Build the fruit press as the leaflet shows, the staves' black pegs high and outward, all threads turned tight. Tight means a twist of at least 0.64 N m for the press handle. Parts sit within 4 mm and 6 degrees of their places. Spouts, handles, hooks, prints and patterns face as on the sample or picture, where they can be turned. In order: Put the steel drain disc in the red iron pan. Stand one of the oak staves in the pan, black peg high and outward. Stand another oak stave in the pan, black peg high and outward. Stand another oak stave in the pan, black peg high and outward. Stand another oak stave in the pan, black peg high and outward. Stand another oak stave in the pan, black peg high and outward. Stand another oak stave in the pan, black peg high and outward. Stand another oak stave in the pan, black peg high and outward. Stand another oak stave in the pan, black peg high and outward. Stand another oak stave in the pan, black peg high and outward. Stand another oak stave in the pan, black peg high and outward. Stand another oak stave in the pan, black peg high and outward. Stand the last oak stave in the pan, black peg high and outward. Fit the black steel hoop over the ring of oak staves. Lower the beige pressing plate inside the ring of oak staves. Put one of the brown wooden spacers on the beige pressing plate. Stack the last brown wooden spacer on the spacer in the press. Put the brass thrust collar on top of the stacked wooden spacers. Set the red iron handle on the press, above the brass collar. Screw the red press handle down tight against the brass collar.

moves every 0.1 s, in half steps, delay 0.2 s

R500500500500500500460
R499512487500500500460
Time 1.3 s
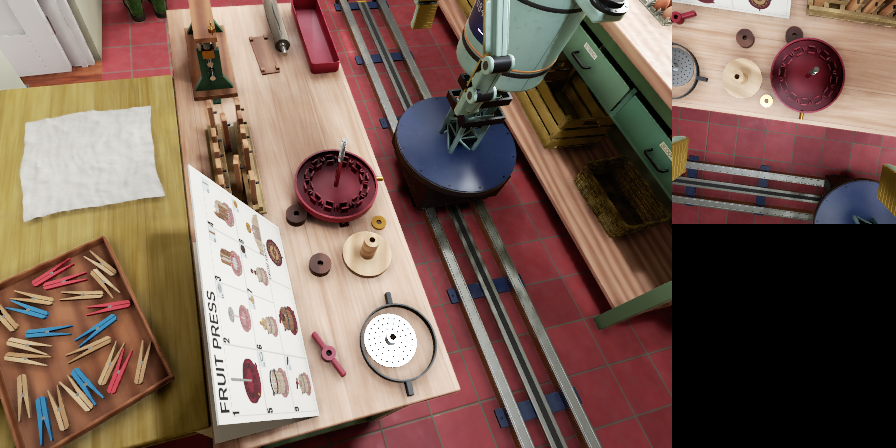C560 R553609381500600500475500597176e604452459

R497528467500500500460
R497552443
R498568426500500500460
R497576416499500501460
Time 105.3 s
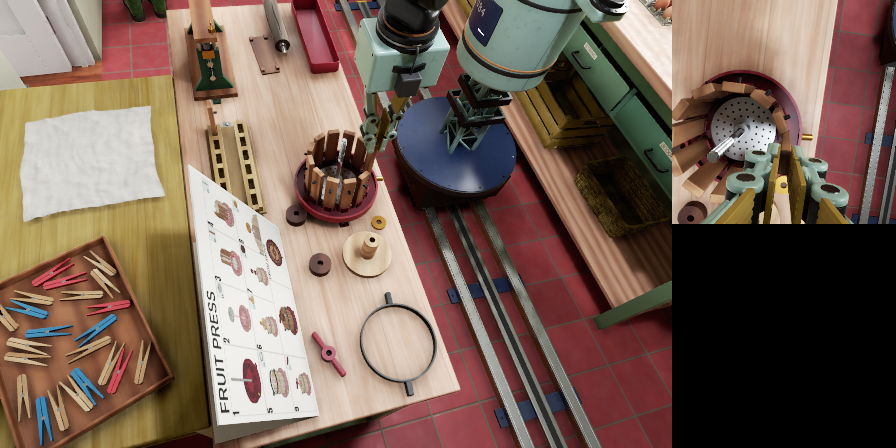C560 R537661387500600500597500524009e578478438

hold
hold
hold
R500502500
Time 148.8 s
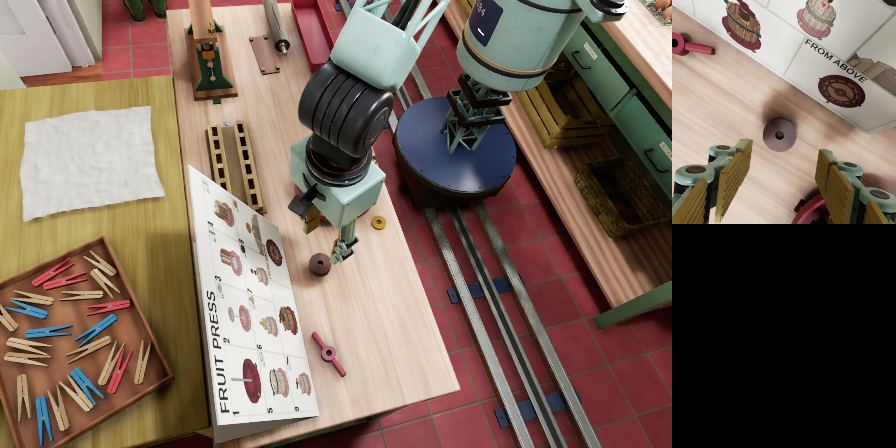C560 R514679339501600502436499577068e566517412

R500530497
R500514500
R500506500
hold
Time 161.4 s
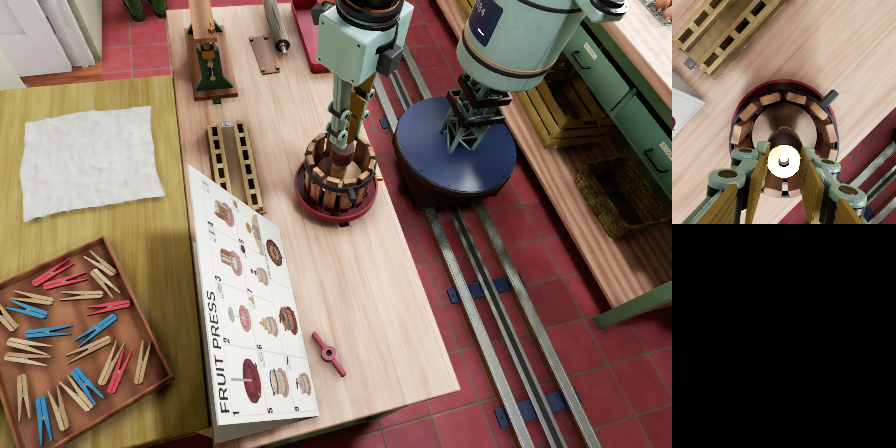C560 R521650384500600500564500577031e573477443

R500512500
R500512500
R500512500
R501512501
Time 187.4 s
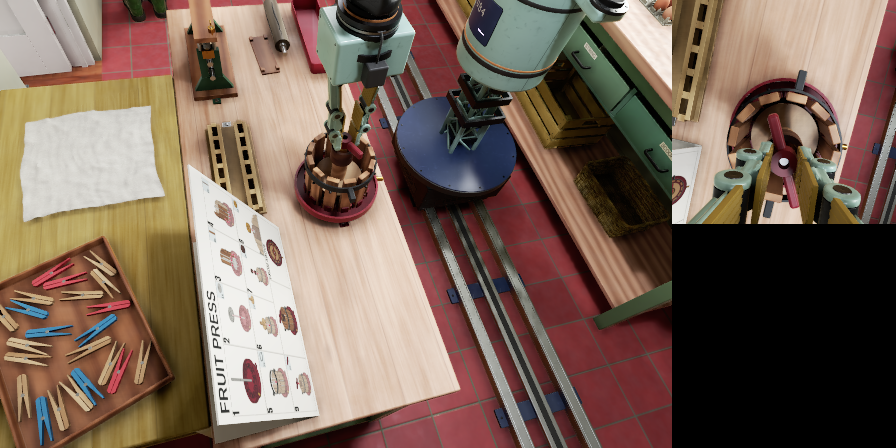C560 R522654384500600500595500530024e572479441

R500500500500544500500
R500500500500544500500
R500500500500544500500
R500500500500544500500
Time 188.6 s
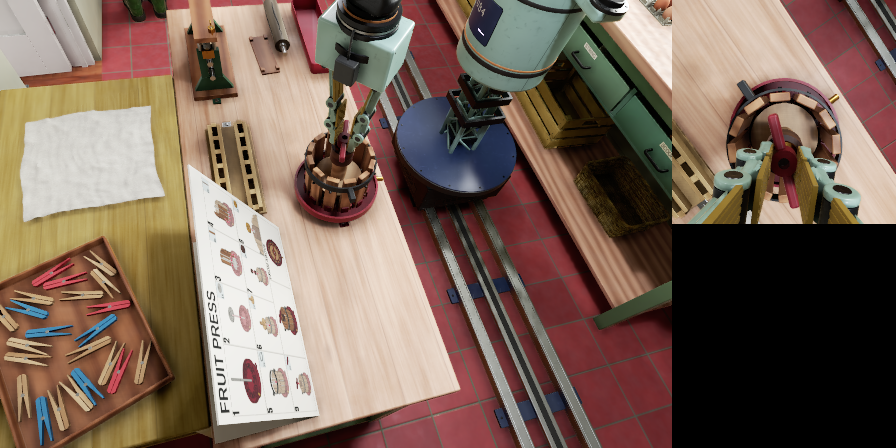C560 R521654384500600500588500453024e572479441

R500500500500500500540
R500500500500500500540
R500500500500500500540
R500500500500502500540
R500500500500500500540
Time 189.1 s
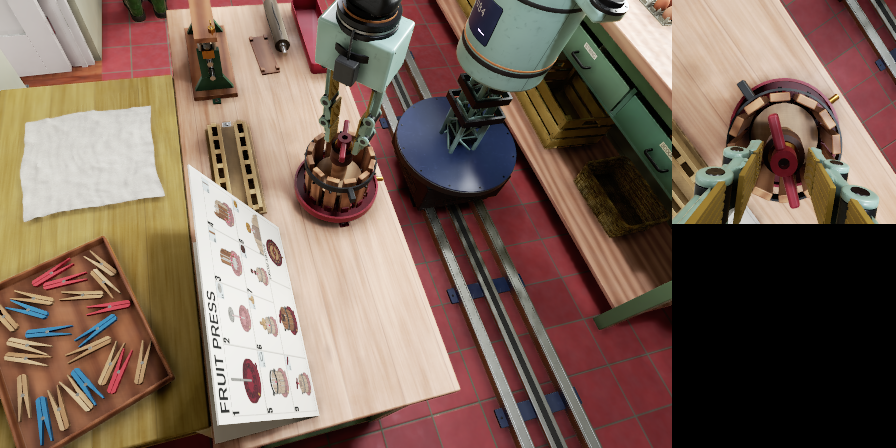C560 R521654384500600500588500452053e572479441

R500500500500500500534
hold
hold
hold
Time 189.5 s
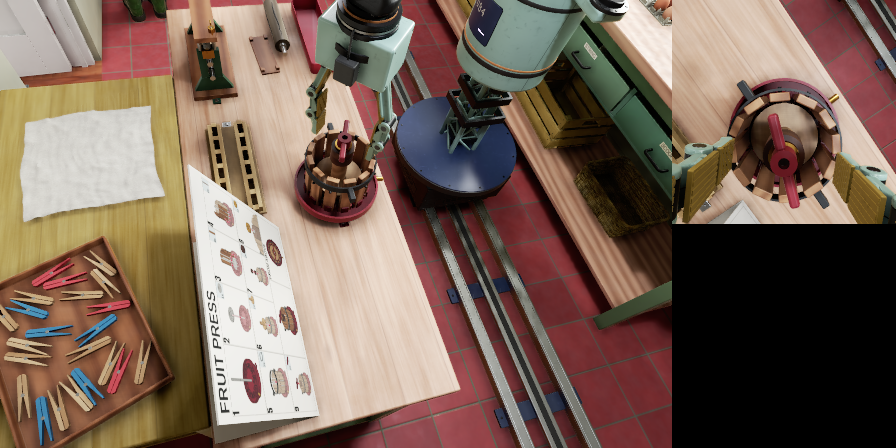C560 R521654384500600500588500452110e572479441

hold
R500500500500466500500
R500500500500432500500
R500500500500418500500
R500500500500418500500
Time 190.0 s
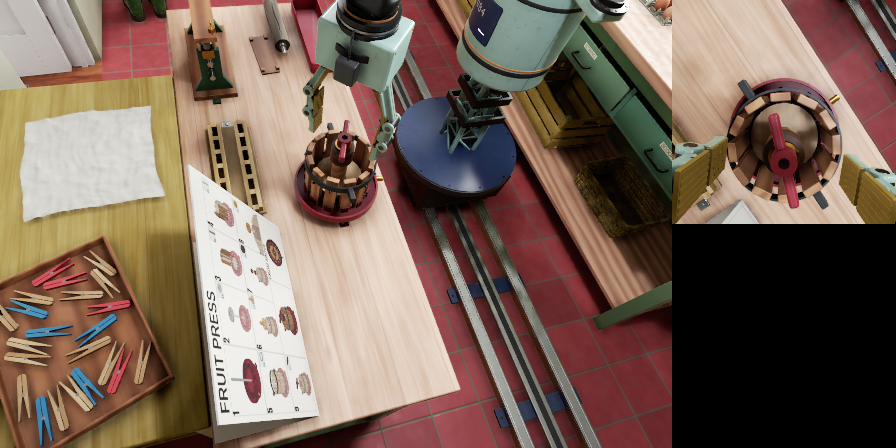C560 R521654384500600500591500459115e572479441

R500500500500418500500
R500500500500416500500
R500500500500418500500
R500500500501418499500
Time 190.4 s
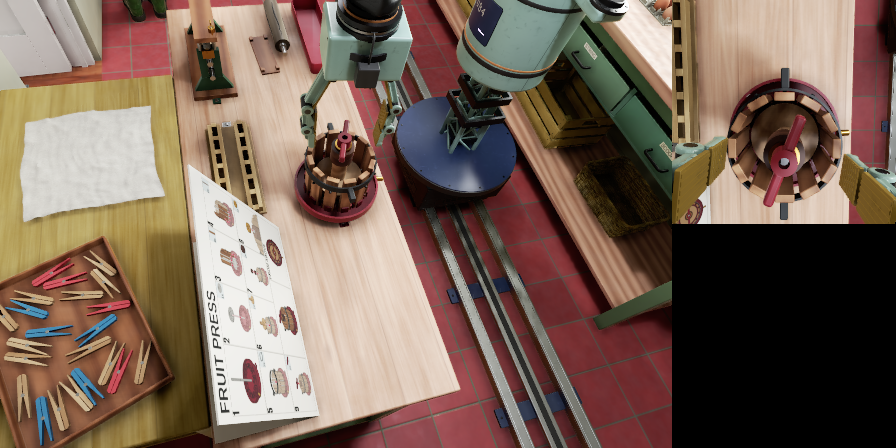C560 R521654384500600500598500519115e572479441

R500500500501418499500
R500500500500418500500
R500500500500418500500
R500500500500418500500
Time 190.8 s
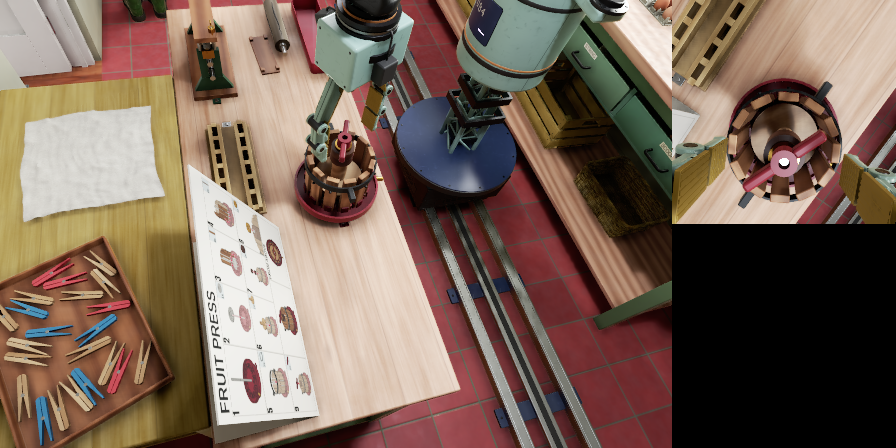C560 R521654384500600500570500571115e572479441

R500500500500418500500
R500500500500418500500
R500500500500418500500
R500502500500418500500
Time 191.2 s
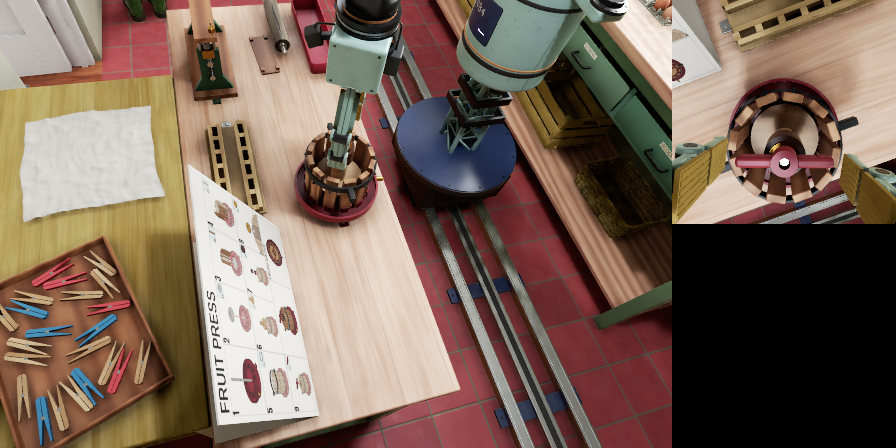C560 R522654384500600500517500599115e572479441

R500500500500418500500
R500498500500420500500
R500500500500418500500
R500500500500418500500
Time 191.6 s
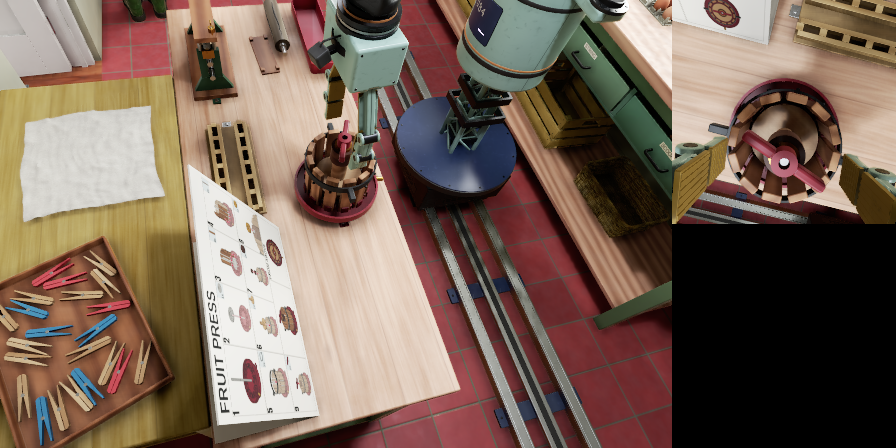C560 R522654384500600500458500591115e572479441

R500500500500428500500
R500500500500458500500
hold
hold
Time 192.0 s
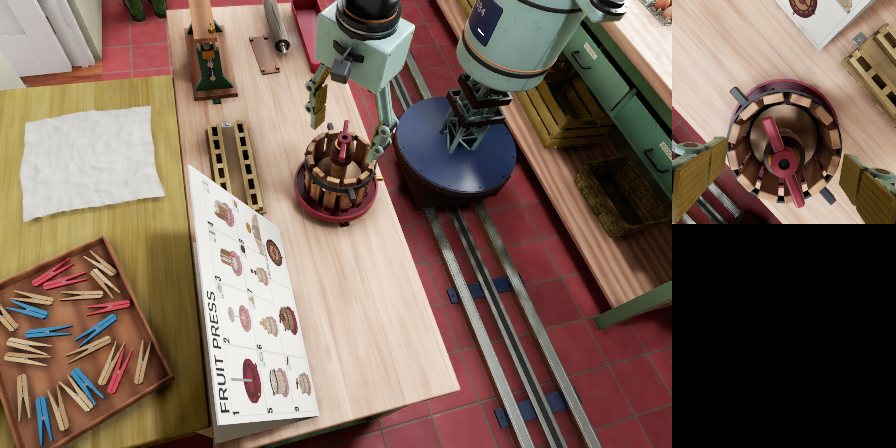C560 R521654384500600500415500553115e572479441

R500500500500502500460
R500500500500500500460
R500500500500500500460
R500500500500500500460
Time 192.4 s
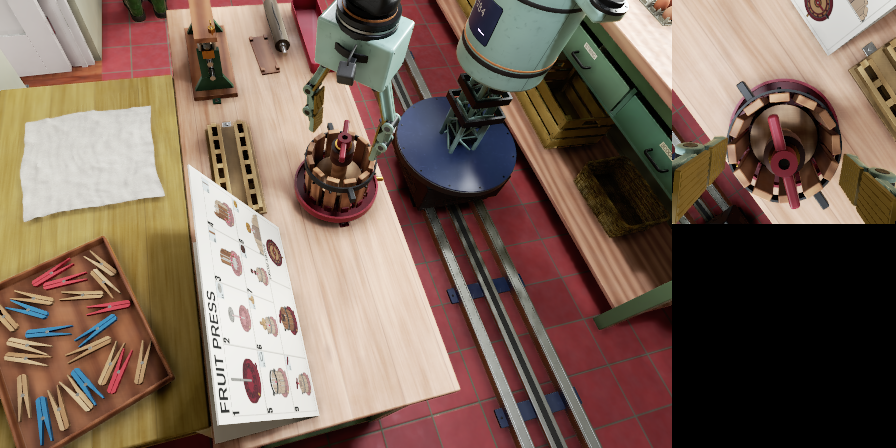C560 R522654384500600500412500548115e572479441

R500500500500500500460
R500500500500500500460
R500500500500500500460
R500500500500500500460
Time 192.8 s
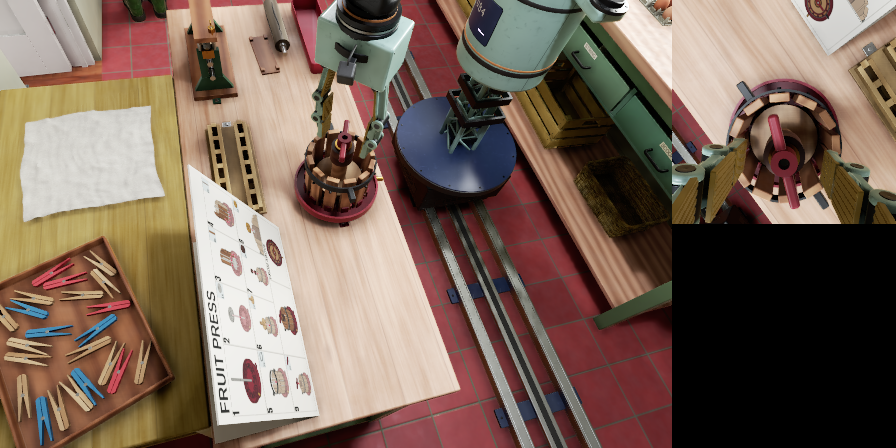C560 R521654384500600500412500548071e572479441

R500500500500500500472
hold
hold
hold
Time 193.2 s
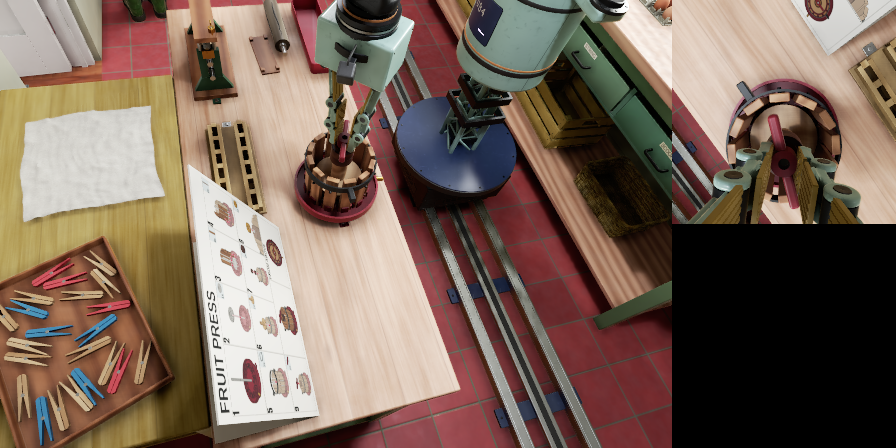C560 R521654384500600500412500548024e572479441

R500500500500520500500
R500500500500538500500
R500500500500546500500
R500500500500546500500
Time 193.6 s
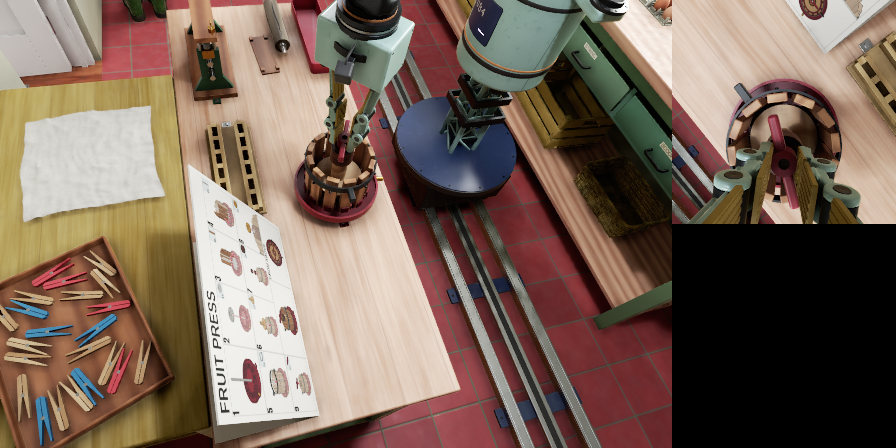C560 R521654384500600500416500555024e572479441

R500500500500538500500
R500500500500528500500
R500500500500498500500
hold
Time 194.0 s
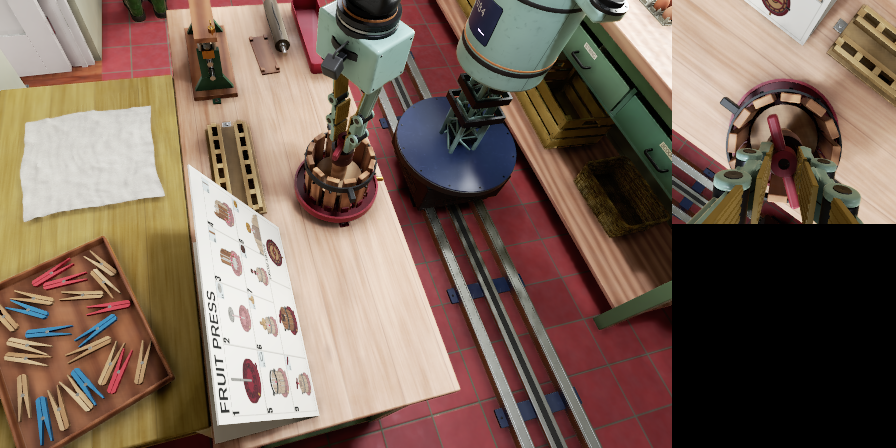C560 R521654384500600500432500574024e572479441

hold
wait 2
R500500500500508500500
R500500500500520500500
R500500500500528500500
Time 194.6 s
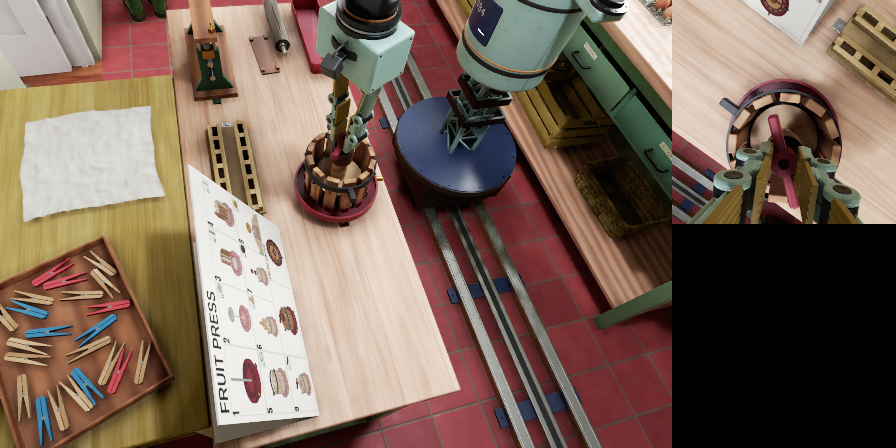C560 R521654384500600500432500573024e572479441

R500500500500528500500
hold
R500500500500514500500
hold
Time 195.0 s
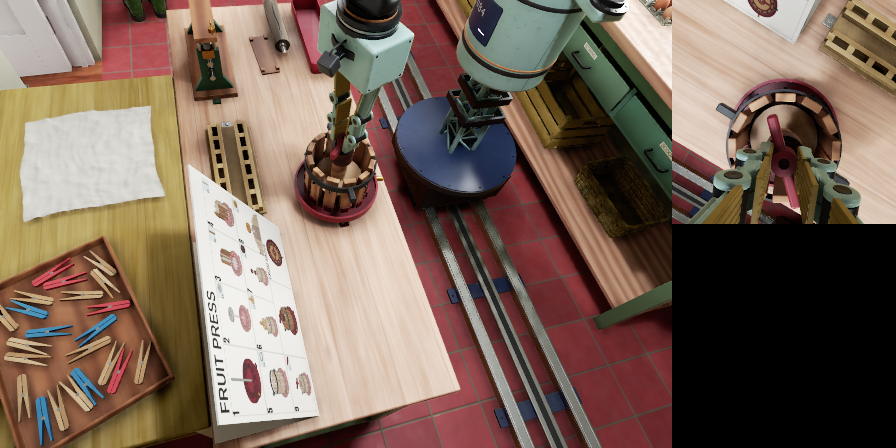C560 R521654384500600500440500580024e572479441

hold
R500500500500512500532
hold
hold
hold
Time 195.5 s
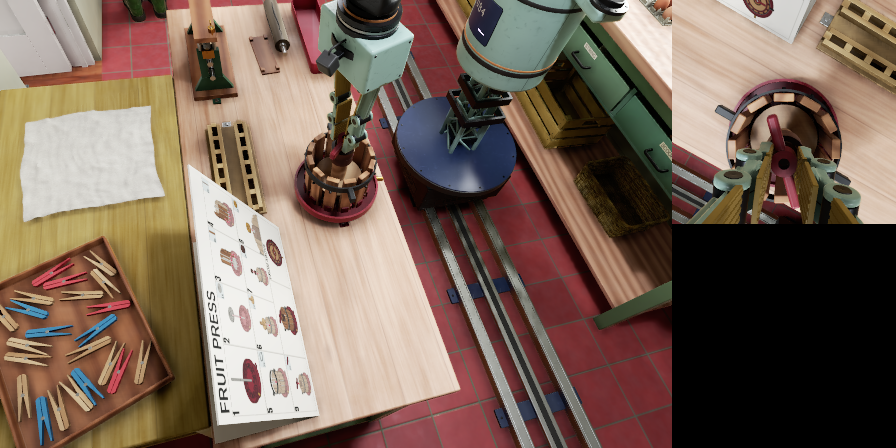C560 R521654384500600500441500581024e572479441

hold
hold
hold
hold
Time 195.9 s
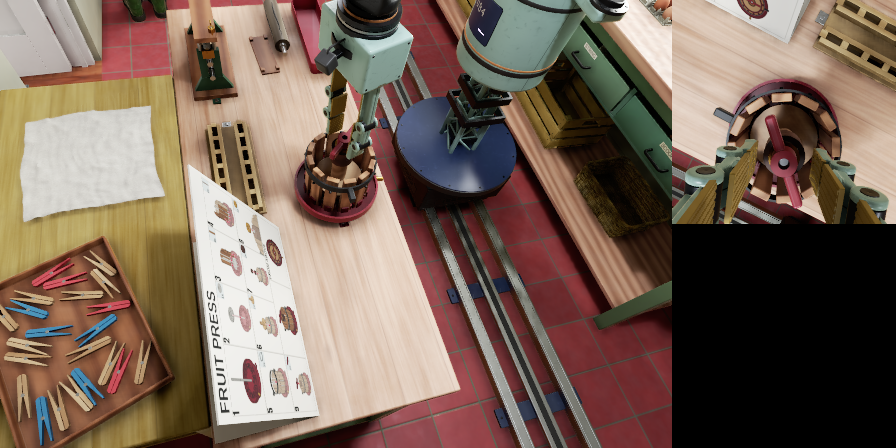C560 R521654384500600500444500583056e572479441

R500476500
R500450500
R500418500
R501404499
R501406499
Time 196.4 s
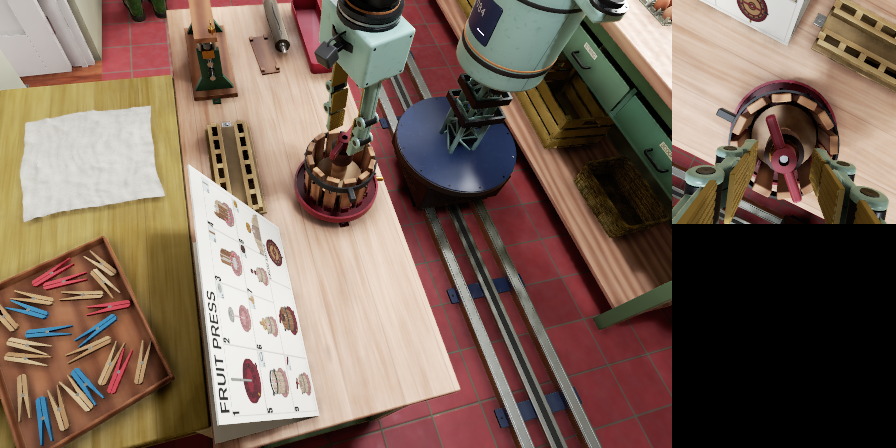C560 R521649384499600500445500583056e574477443

R500422500
R499450501
R500470500
R499486499
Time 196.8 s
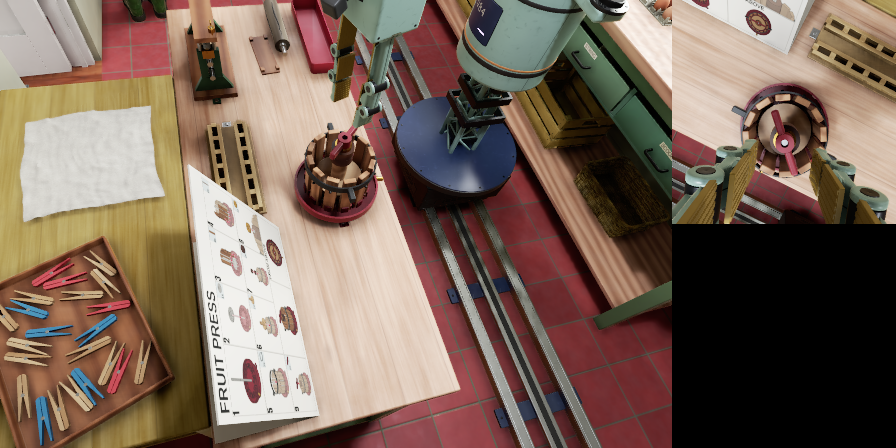C560 R522630384499600499445500583056e580467451

R499496499
hold
hold
hold
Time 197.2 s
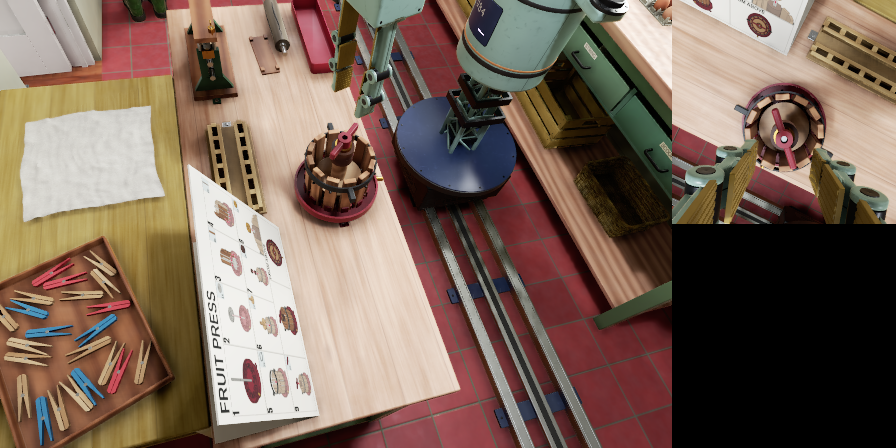C560 R522626384500600500445500583056e582466452

hold
hold
hold
hold
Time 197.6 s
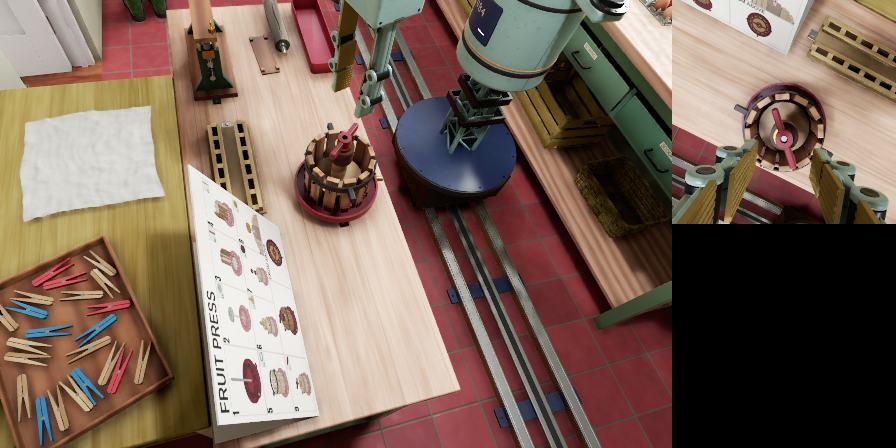C560 R522626384500600500445500583056e581466452

hold
hold
hold
hold
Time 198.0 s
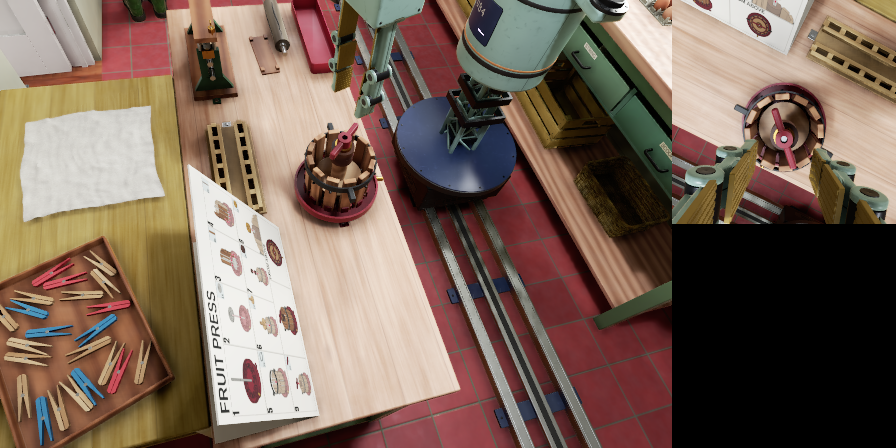C560 R522626384500600500445500583056e581466452

done
